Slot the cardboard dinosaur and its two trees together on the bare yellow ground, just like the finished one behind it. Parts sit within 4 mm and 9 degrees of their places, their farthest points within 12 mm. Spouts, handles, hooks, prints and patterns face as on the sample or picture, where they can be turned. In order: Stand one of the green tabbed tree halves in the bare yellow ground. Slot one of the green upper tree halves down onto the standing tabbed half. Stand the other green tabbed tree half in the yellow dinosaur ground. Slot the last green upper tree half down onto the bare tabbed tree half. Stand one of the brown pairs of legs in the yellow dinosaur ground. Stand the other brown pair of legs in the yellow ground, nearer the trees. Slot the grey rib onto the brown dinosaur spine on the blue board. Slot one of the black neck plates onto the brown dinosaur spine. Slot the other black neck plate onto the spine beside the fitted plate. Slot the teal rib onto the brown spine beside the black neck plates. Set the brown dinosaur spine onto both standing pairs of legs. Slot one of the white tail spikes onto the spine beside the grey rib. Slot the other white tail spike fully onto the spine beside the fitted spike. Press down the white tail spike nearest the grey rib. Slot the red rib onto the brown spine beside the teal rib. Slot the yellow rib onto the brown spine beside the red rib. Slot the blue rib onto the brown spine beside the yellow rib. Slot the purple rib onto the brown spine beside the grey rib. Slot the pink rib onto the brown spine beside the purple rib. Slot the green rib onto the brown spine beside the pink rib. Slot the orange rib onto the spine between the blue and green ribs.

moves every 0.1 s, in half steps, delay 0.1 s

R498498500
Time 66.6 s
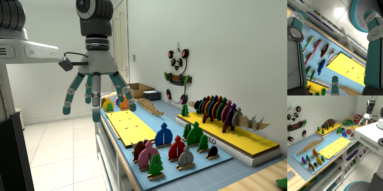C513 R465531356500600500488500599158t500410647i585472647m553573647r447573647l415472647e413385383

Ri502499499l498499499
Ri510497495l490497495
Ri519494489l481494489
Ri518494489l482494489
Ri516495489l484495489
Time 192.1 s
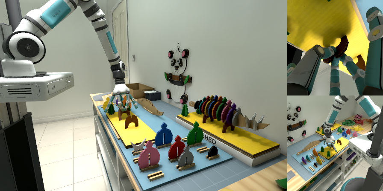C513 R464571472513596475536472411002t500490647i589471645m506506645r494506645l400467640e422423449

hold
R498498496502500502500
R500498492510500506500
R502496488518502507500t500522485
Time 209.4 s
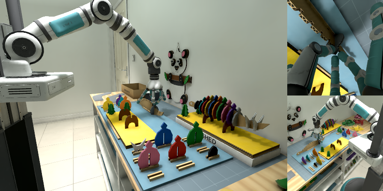C513 R512567496501600501540500408011t500486646i598468641m508511646r492511646l396466637e444444449

R500408494i511497491m500501500r499501500l494498495
R503392484i505498495l494498494
R513388460i503499498
R522396435500500500500
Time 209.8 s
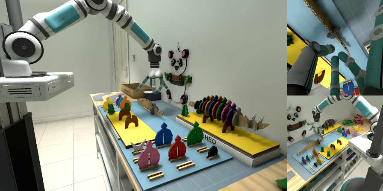C513 R513546494502600501540500408013t500485646i607465635m508512647r491512646l389464631e439434444

R531416415502500498500i504499497l496499496
R537436399i505499496l496499496
R542452389500500498500
R544464383500500496500
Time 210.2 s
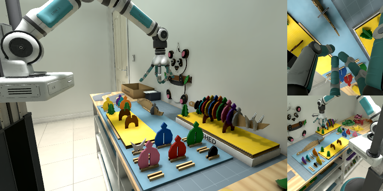C513 R521529474503600502540501408013t500485646i611464631m508512647r491512646l390465632e436424433

R544476381500500496500
R544482381502500496500
R544488379502500496500
R544488379500500496500
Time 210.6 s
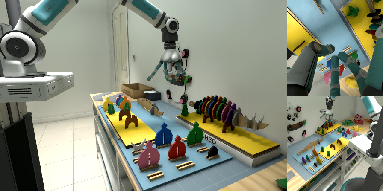C513 R531524448506600503540501408013t500485646i613464629m508512647r491512646l391465633e437421422

R544492379500500494500
R544496381
R544502379502500496500
R544508379502500496500
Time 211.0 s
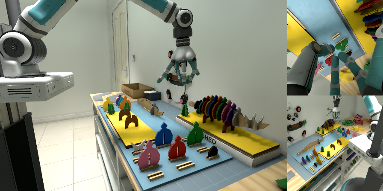C513 R542523422509600504541500409013t500485646i613464629m508512647r491512646l391465633e441423412

R544520381500500496500
R542530385500500494500
R540548391
R537564401502500496500
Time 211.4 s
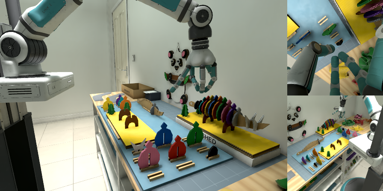C513 R552529396512599505541500409013t500485646i613464629m508512647r491512646l391465633e448430401

R529586419
R522602437
R513612464
R503610484
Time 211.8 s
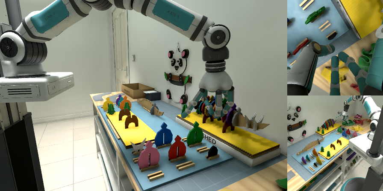C513 R558549380512599506541501409013t500485646i613464629m509512647r491512646l391465633e457444392

R498594494
R498574498
R498548500
R498528502
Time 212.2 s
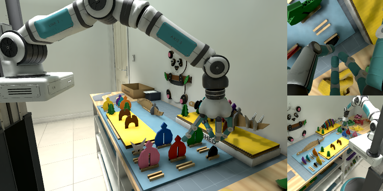C513 R559569378512599506541501409013t500485646i613464629m509512647r491512646l391465633e462456390

R498512500500500498500
hold
hold
hold
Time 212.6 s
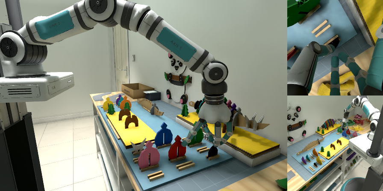C513 R559572378513599506541500409013t500485646i613464629m508512647r491512646l391465633e463458390

hold
hold
R498498502
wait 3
R496504502
R496510502500502498500
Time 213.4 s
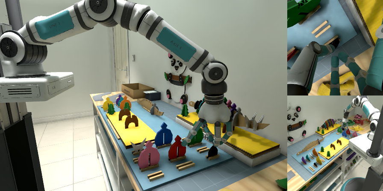C513 R559572379513599506541500409013t500485646i613464629m509512647r491512646l391465633e463458390

R496516502
R498518500
R498518500
R498516500t500501500m499499500r501499500
